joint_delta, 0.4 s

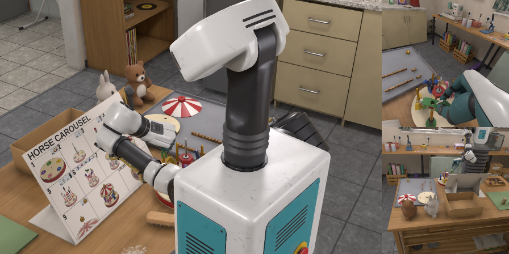R joints 41 0 57 -48 -106 135, 545 -375 1010, 31 -36 -88, -71 -70 3, 0, tips 16 35 124, 17 55 126, 6 45 63, -10 43 56, -22 42 51. Torso joints 455. Base. Camera -353 491 1860, 57 -62 -54, -74 -67 0

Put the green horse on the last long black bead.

R491499484506521524499t502516495i502485494m500500500r500500500l500500500 B500500500
